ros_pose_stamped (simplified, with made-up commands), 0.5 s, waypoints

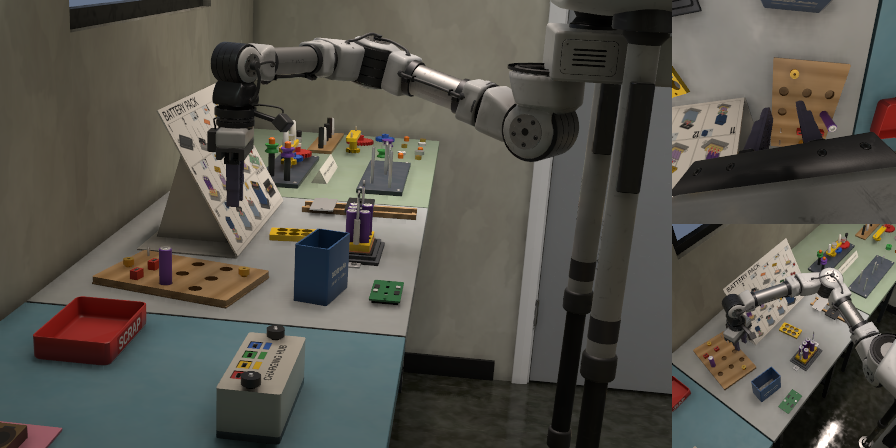R 746 154 145, -1 1 -100, -9 100 1, 34. Base. Camera 381 1662 548, 12 -95 -28, -99 -14 4
pose: {position: {x: 0.7463, y: 0.1538, z: 0.1451}, orientation: {x: 0.043, y: -0.999, z: -0.005, w: 0.004}}
gripper: {position: 0.0337}
base: {forward: 0.0000, left: 0.0000, turn_left: 0.000}

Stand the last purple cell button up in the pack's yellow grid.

pose: {position: {x: 0.8375, y: 0.2463, z: 0.1096}, orientation: {x: 0.062, y: -0.998, z: -0.002, w: 0.001}}
base: {forward: -0.0002, left: 0.0001, turn_left: 0.000}
